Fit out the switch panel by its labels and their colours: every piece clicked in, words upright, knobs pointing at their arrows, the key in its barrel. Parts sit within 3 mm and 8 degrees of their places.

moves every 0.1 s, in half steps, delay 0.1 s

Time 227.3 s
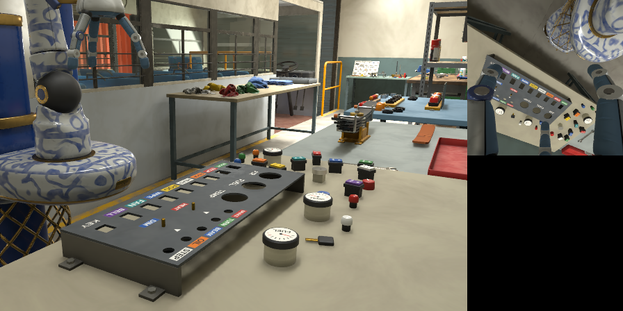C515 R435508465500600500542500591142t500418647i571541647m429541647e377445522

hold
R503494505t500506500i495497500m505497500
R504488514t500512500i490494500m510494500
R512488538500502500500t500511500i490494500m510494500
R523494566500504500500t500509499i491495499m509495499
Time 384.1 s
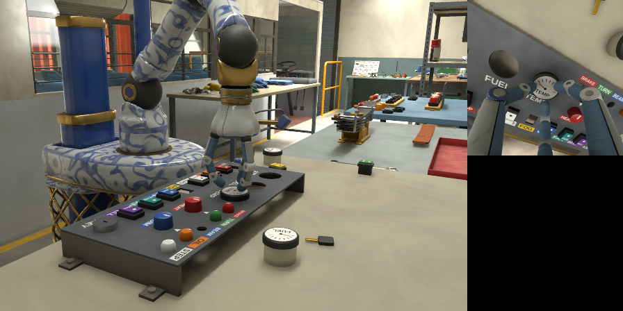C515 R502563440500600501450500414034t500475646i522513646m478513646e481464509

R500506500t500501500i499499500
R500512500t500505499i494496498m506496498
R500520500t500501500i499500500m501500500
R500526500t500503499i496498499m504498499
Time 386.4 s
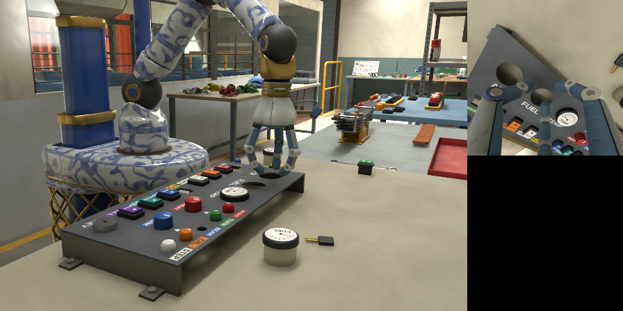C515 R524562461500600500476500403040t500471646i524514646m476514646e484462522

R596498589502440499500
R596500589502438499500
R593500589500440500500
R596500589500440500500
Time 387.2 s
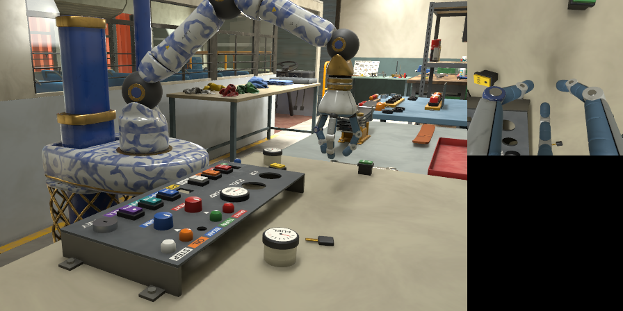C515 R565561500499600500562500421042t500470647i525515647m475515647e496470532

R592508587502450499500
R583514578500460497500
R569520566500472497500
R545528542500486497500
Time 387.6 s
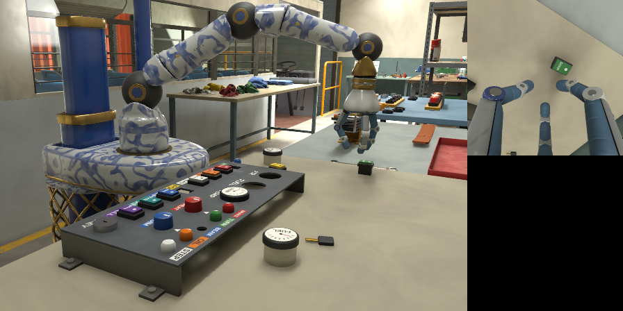C515 R583562516499600500585501447042t500470647i525515647m475515647e507484536

R524532520500494500500
R508520504
hold
hold
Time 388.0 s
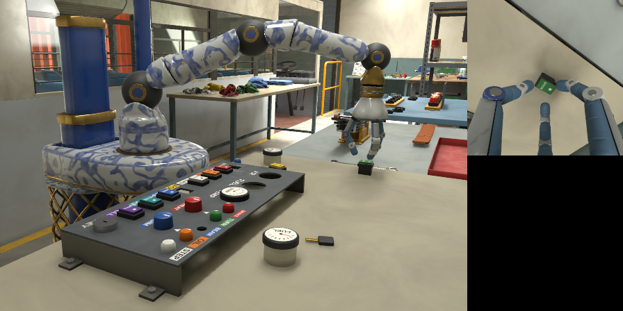C515 R591569524499600500590501456042t500470647i525515647m475515647e512493537

hold
hold
R497510502499502498500
R495520503499504498500
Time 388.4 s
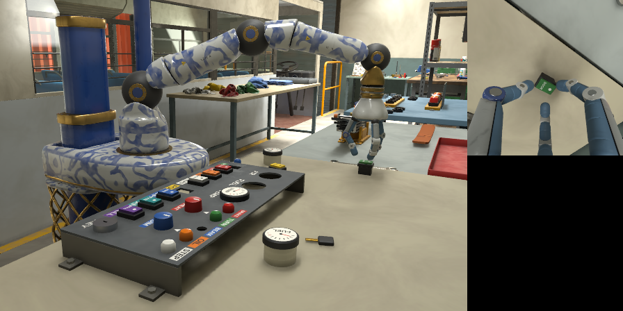C515 R591569524499600500590501456042t500470647i525515647m475515647e512493537

R497524502500504500500
R500526500t500503500i498499500m503498500
R500524500t500505500i496498500m505497500
R500516500t500505500i496498500
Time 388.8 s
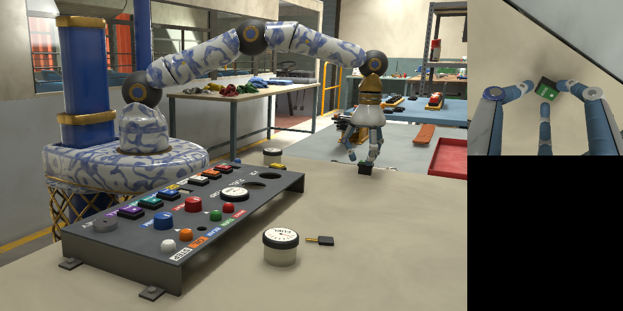C515 R591574524500600500589500454041t500471647i525514647m475514647e512493537

R500508500t500505500i496498500m505497500
Rt500505500i496497500m505497500
Rt500505500i496497500m505497500
Rt500501499i498499499m503498498
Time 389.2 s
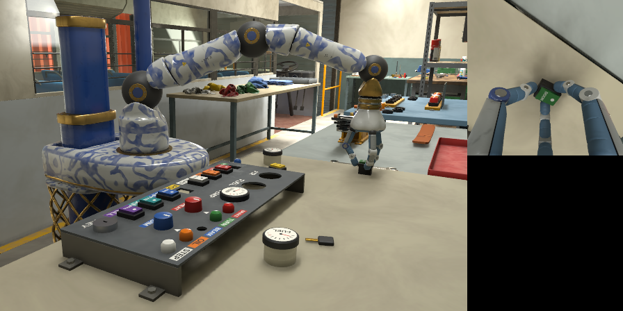C515 R591576524500600500589500454031t500477647i521512647m480512647e513494537

R500498500t500504498i493497497m507496496
R500486500t500508496i489494494m511494494e496496508
R494468499i488494495m511494495
R481450494t500508497
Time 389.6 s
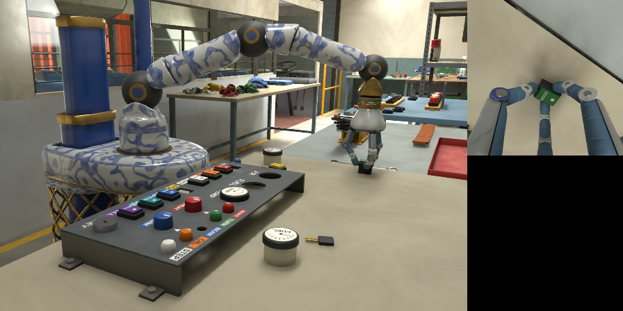C515 R591575524500600500589500454028t500478646i520511646m481510646e512493538

R461438486m511494495
R432442477
R405454470
R390470463
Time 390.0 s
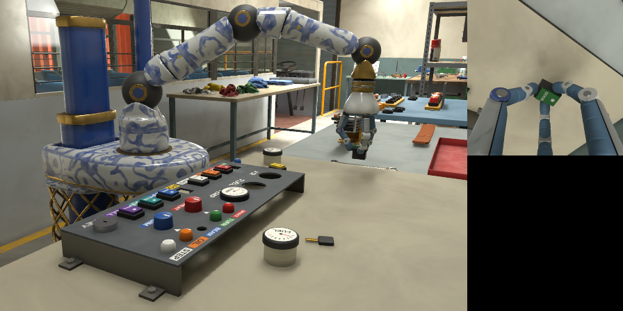C515 R582563522500600500589500454027t500479646i520511646m481510646e505480539

R383484461501502502500
R383494461
R380498460
R379498461
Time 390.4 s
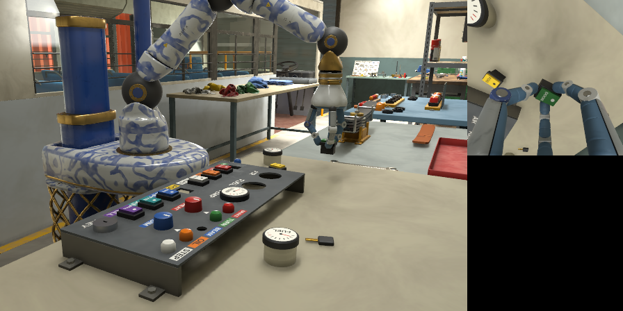C515 R559559514501600500588499453027t500479646i520511646m481510646e488462537

R380500460
R383500461
R382500459500502503500
R380502460
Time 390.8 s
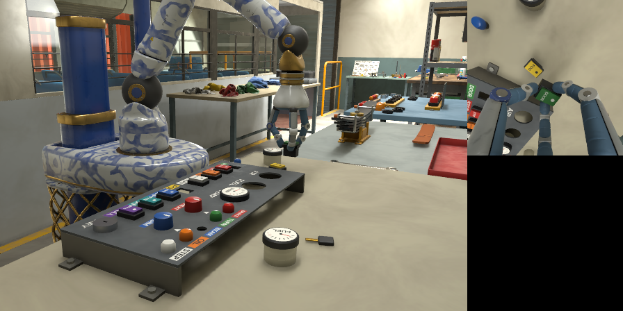C515 R536559507501600500588499453027t500479646i520511646m481510646e470452535

R383502461
R398504464
R416506472
R442512480i489495495m512495495
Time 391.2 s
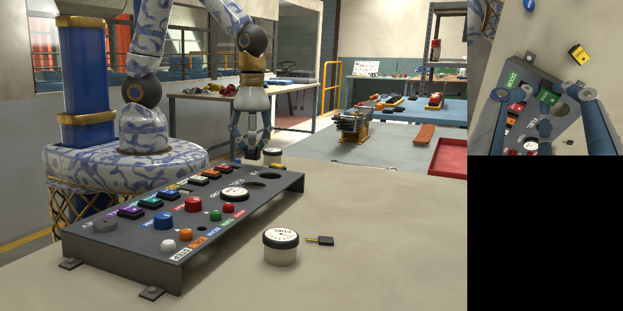C515 R511559498501600500588499452027t500479646i520511646m481510646e455447533

R466516487
R485512493
hold
hold
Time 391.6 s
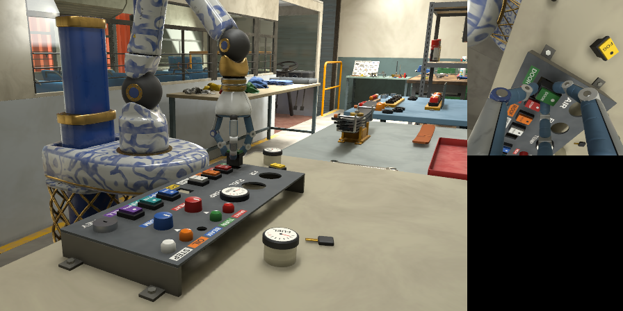C515 R500562494500600500588500452027t500479646i520511646m481510646e451446533

hold
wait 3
R500502503500502500500
R498506504499504498500
R497508502
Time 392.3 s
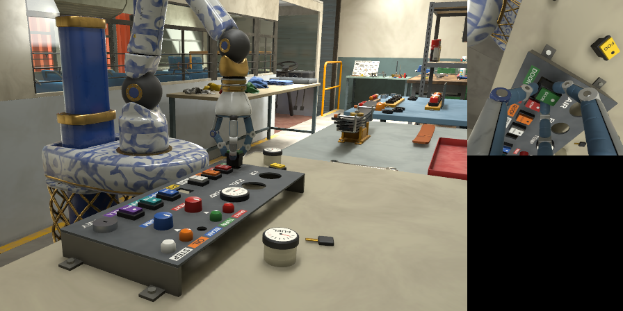C515 R500562495500600500588500452027t500479646i520511646m481510646e451446533

R498508501
R500510500
R500510500
R500506500
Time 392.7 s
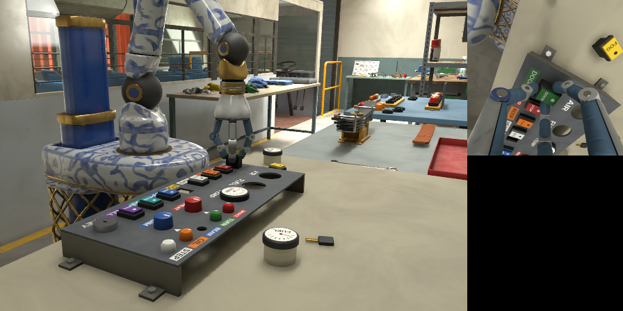C515 R500564495500600499587499451027t500479646i520511646m481511646e452447533

hold
hold
R500504500
R502510499
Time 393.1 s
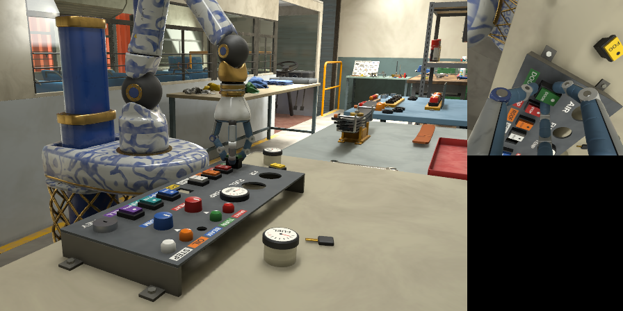C515 R500565495500600499587499451027t500479646i520511646m481511646e453447533

R502512499
R501510502t500505498i491497497m509497497
Rt500502499i497499499m503499499
Rt500499500i501500500m499500500
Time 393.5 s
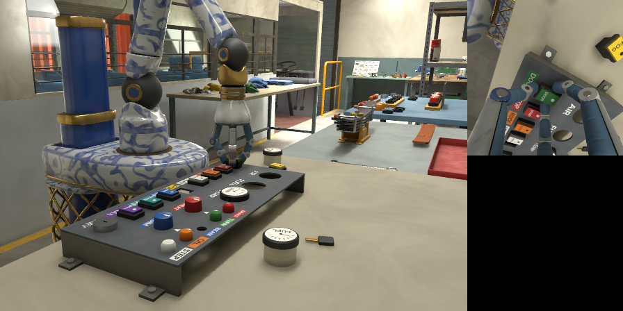C515 R500567495500600499587499451027t500479646i520511646m481511646e455447532

R500500500t500499500i501501500m499500500
Rt500498500i502501500m499501500
Rt500498500i502501500m499501500
Rt500497500i502501500m498502500
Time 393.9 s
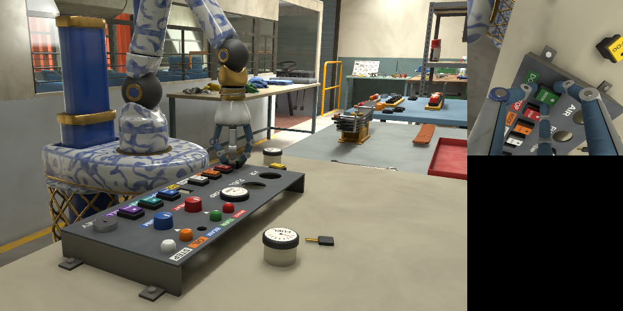C515 R500567495500600499587499451031t500477646i521512647m479511647e455447532

Rt500498500
hold
Rt500499500
R500498500
R500488500
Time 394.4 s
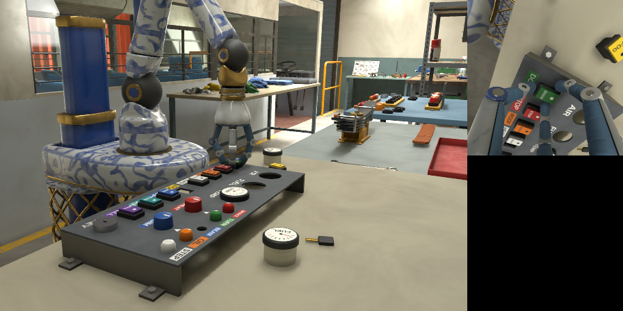C515 R500567495500600499587499451036t500474646i523513647m477513647e455447532

R500478500t500502501i497499500m503498500
R502478499t500508501i493496500m508495500
R505482497503500500500t500512500i489494500m511494500
R505488497t500512500i489494500m511494500
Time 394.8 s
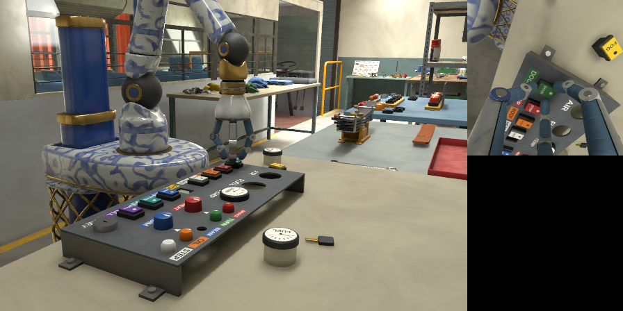C515 R500564495500600499587499451026t500479647i519511647m482510647e452447533

Rt500504498i496498498m505497497
Rt500507497i492495496m509495495
Rt500501500i499499500m501499500
R500502500t500503499i496498499m504498499
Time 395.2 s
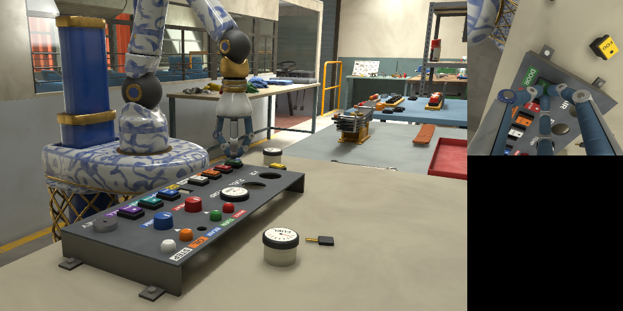C515 R501563494500600500587500451007t500487645i511506645m491505645e452447533

R500504500t500505498i494497497m506497497
R500512500t500507497i491495495m509495495
R500520500i493496496m507496496
R500526500t500497503i503502503m496502503
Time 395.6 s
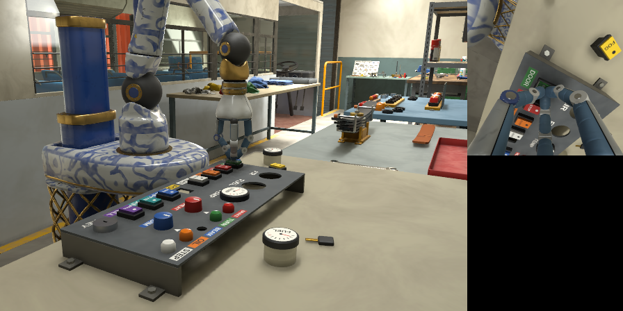C515 R501564494500600500587500451000t500492644i507504644m494503644e453447532

R500530500t500498501i501501501m499500501
R502532499t500501500i497498499m503498499
Rt500503499i494496497m507496497
Rt500504499
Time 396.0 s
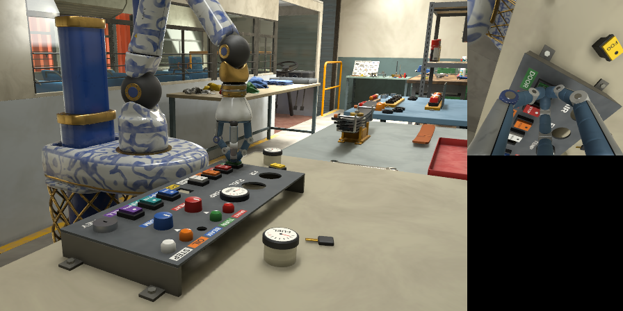C515 R501565495500600500587500451000t500492643i507504643m494503643e455447532

hold
R501524502
R503502505
R509480513500498500500t500503499m506496497
R524472540500490500500t500495501i502502500m498501500
R535476566500482500500t500479503i518511503m482511503
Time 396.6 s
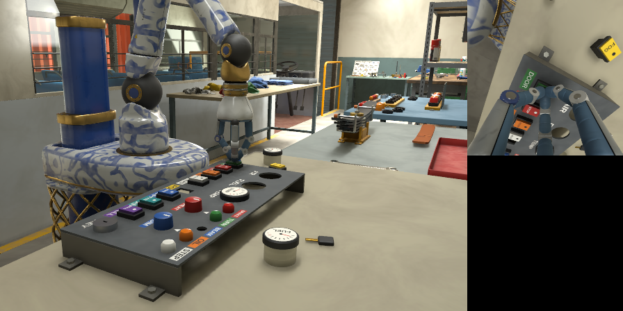C515 R502564496500600500587500452000t500492644i507503644m494503644e453447533

R549488586500470500500t500469502i528517502m471517502
R555494598500458500500t500474501i525515502m474515502
R558496606500452500500
R560498607502452499500t500495500m493504500
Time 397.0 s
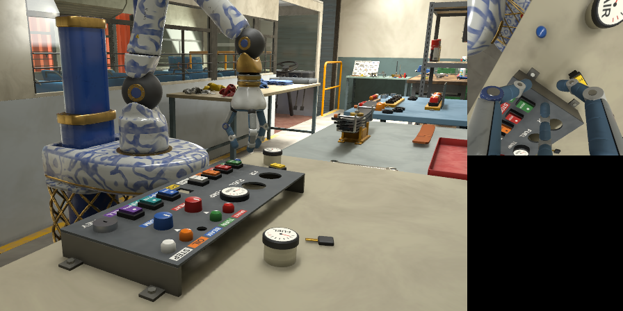C515 R511560513500600500596500471054t500463647i530517647m471517647e452446536

R560502605502452499500
R557506600502452499500
R550512590502458499500i501500500
R540518573502466499500e540514525
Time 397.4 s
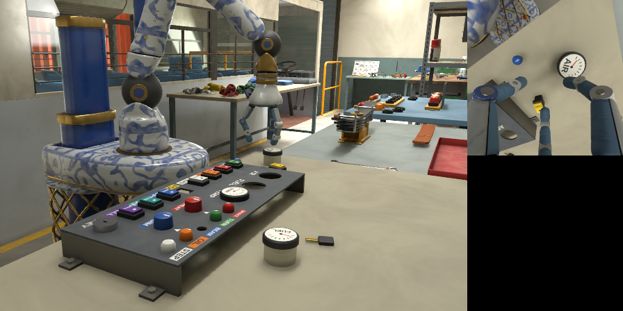C515 R523561535500600499600500507067t500458647i536521647m464521647e459448540

R525524546502478499500
R513528522
R505518507502498499500
hold
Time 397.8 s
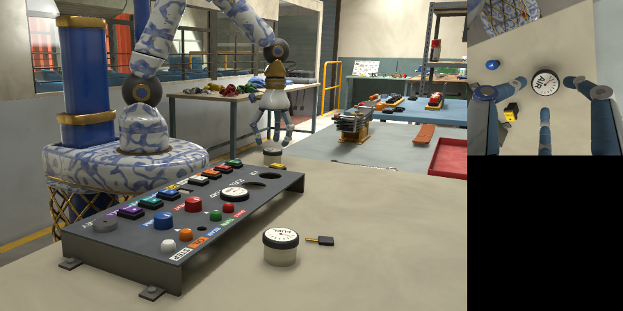C515 R529566546500600500597500523067t500458647i536521647m464521647e467451545

hold
R500500497
hold
hold
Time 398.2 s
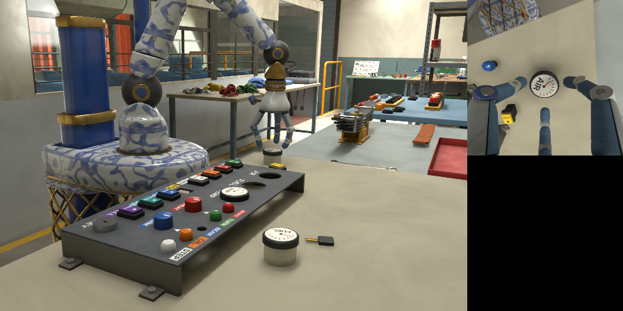C515 R529566547500600500597500524067t500458647i536521647m464521647e467451544

hold
R497508502
R497516502
R496522501
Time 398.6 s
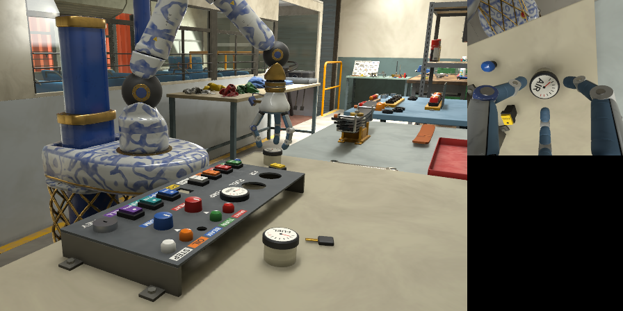C515 R529567547500600500597500524067t500458647i536521647m464521647e467451545

R497524500t500503500i497498500m503499500
R500520500t500505500i495497500m505497500
R501514502t500505500
R500508500t500506500i495497500m505497500
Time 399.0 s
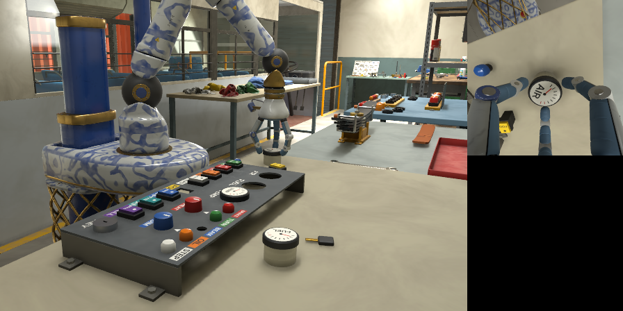C515 R529572547500600500597500524060t500462647i533519647m467519647e470452545

Rt500506500i495497500m505497500
Rt500501500i495497500m501500500
Rt500503499i497498499m503498499
R500498500t500506498i493496497m508495497
R500484500t500510497i489494496m512492496
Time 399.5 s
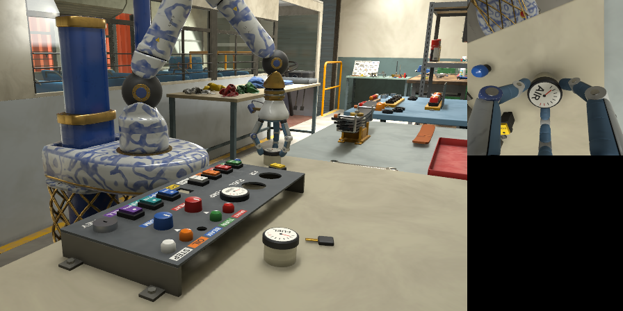C515 R529573547500600500597500524054t500465647i530517647m469518647e471452545

R499468496500502500500t500510497m512492496
R498448480500506500500
R494436457500514500500
R492442427500526500500
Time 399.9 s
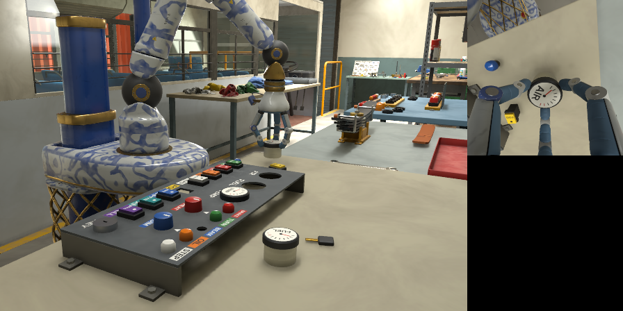C515 R529565544500600500598500520052t500466646i529517646m470518647e466451544

R490456399500534500500i489493496
R488472383500540500500
R486484377498542501500
R486492374498544501500
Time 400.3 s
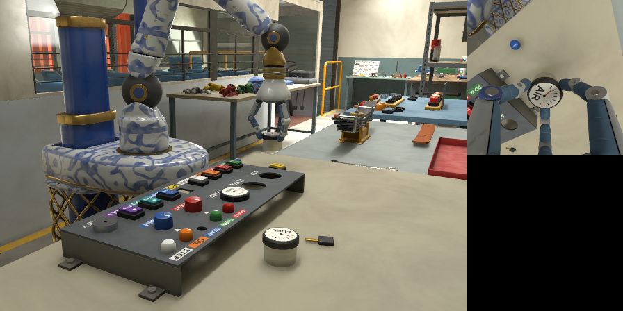C515 R527557525501600501600499499052t500466646i529517646m470517647e460448539

R488498376498544501500
R488500376498544501500
R487502379500542500500
R488504390500536500500
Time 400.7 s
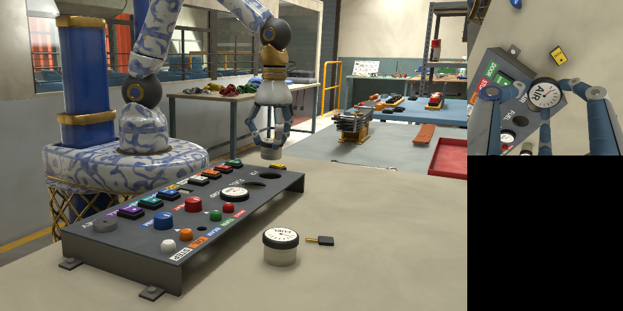C515 R524556495500600501593500463052t500466646i529517646m470517647e464450533

R489506409497526500500
R494510440497514500500
R497514465497506500500
R500512486
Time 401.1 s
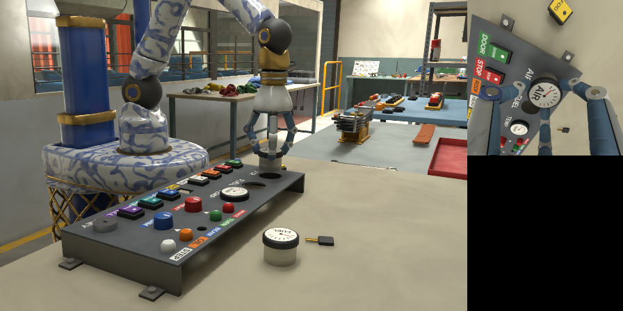C515 R522558478500600501585500448052t500466646i529517646m470517647e470453526

R499504496
R500498500500500500500
hold
hold
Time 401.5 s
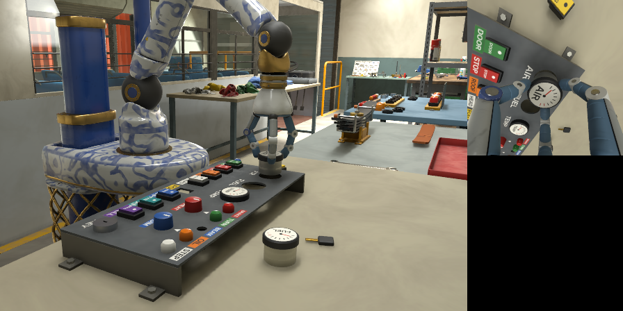C515 R522559477500600500585500447052t500466646i529517646m470517647e471454525

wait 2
R501504502
R502510503498502501500
R501512502
R498510501
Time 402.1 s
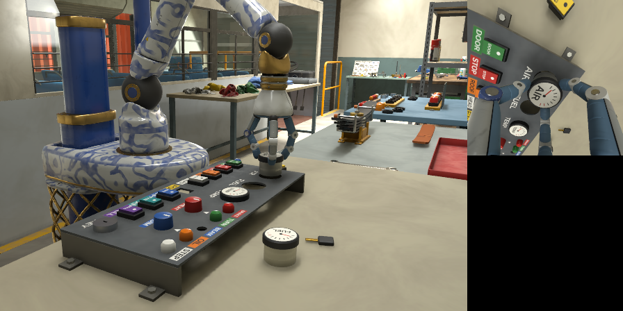C515 R522560477500600500585500447052t500466646i529517646m470517647e472454525

R498508501
R500508500
R500506500
hold
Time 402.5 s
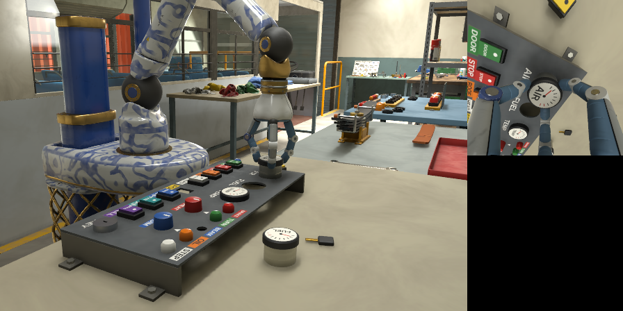C515 R522562477499600499585500447052t500466646i529517646m470517647e473455525

hold
hold
R500506500
R500512500i490494497m512492496
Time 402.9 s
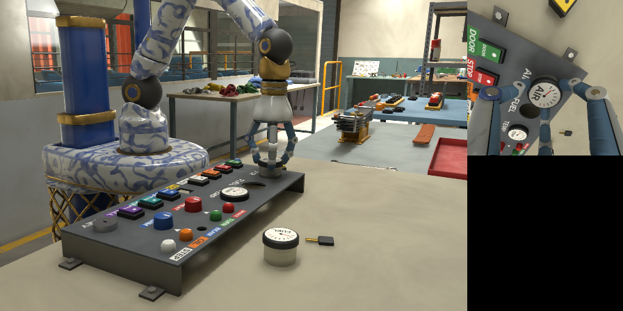C515 R522563477499600499585500447052t500466646i529517646m470517647e473455525

R500516500
R498518501
R500516500
R500512500t500507498i493495498m509494497
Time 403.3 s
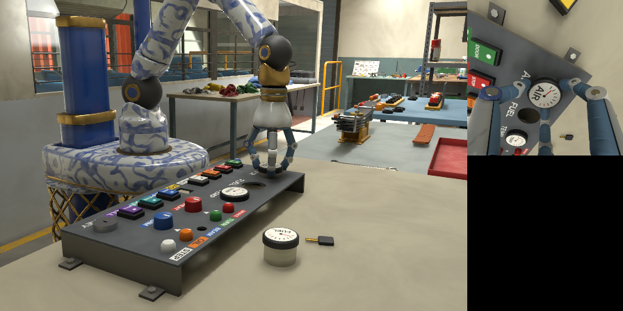C515 R522566477499600499585500447052t500466646i529517646m470517647e475456524

R500506500t500502499i497498499m503498499
Rt500499500i501500500m499500500
Rt500499500i501501500m499501500
Rt500499500i501501500m499501500
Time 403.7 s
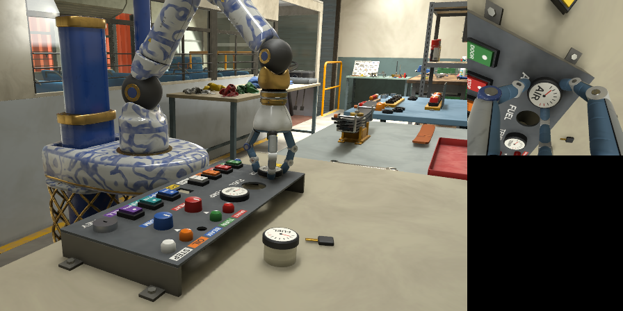C515 R522568477499600499585500447055t500464647i530517646m468518647e476456524

Rt500498500i502501500m498501500
Rt500498500i502501500m498501500
Rt500498500i502501500
Ri502501500
R498490501
R498482501t500503500i498498500m503499500
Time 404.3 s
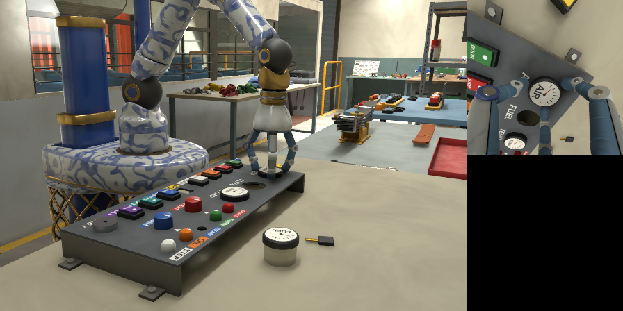C515 R522568477499600499585500447060t500462647i532519646m466519647e476456524

R500480500t500509500i492495500m508496500
R502484499502500499500t500512500i490494500m511494500
R502488499t500512500i490494500m511494500
Rt500503500i499499500m502498500
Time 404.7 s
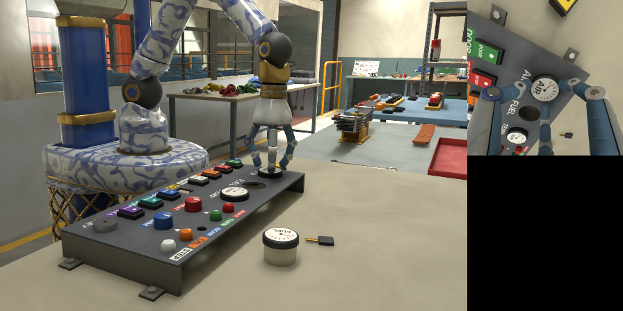C515 R522564477500600500585500447046t500470647i527515647m473516647e474455525

Rt500505499i494497498m506496498
R500502500t500502500i498499500m502498500
Rt500504500i496498500m504498500
R500504500t500500501i500500501m500500501
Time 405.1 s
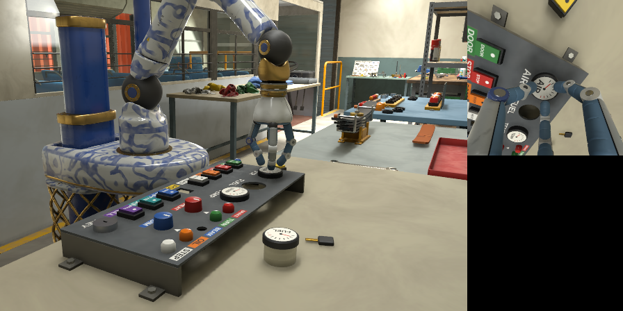C515 R522563477500600500585500447031t500477646i521512646m479512646e473455524

R500512500t500504499i496498499m504498499
R500520500t500501500i499499500m502499500
R500528500t500503499i497498499m503498499
R500536500t500506498i494496497m507496497e520512498
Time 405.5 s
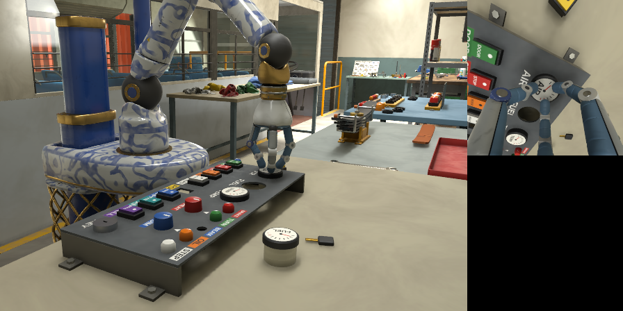C515 R522565477500600500585500447027t500479646i519511646m481511646e474456524

R500536500t500509497i490494496m511493495
R502536499m510493496
hold
Rt500504501
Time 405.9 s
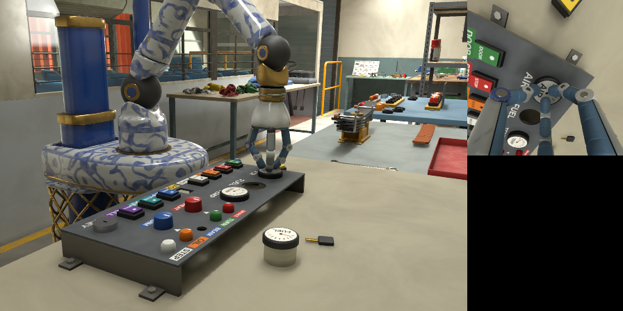C515 R521566478499600501585501447011t500484643i511507642m489506642e476456524

Rt500503501m501500500
R511530495
R511532495
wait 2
R515506494
R525482497i501500501m499500501
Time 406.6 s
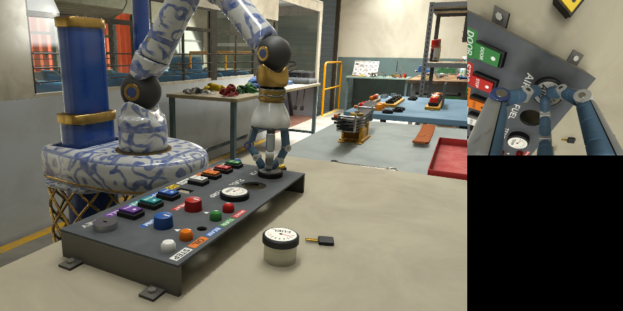C515 R521566478498600501585502447008t500484642i509506642m492505642e476457524

R545476505t500496502i507504502m493504502
R566476514t500481503i518511504m481511504
R594490519t500474503i525514504m475515504
R608496521t500479502i520512503m479512503
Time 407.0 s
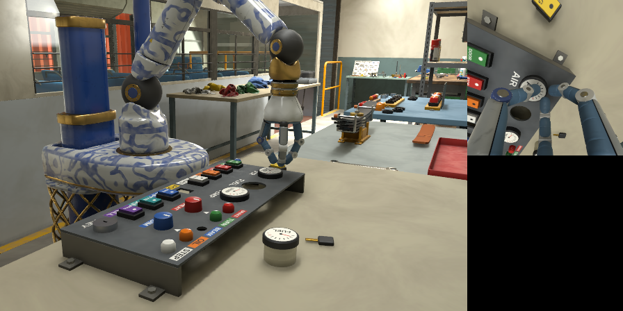C515 R528563479499600500585501447014t500483644i513507643m488507643e478458525

R612498523i512507501m488507501
R610500523t500496500
R597504519
R576506514
